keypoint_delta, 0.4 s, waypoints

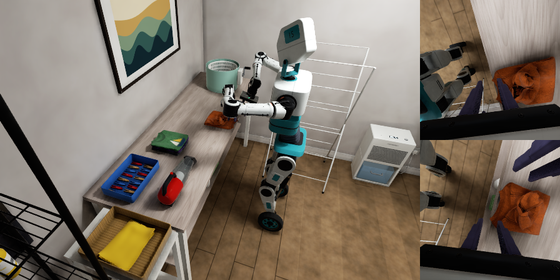R 240 1031 1618, -30 96 2, -93 -29 22, 38. L 154 1003 1496, 13 98 13, -90 6 44, 38. Base. Camera 1111, 0 62 78, 100 0 0

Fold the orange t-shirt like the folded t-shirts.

R499490487479498524474481517 L463481508517502493518492496 B500500500
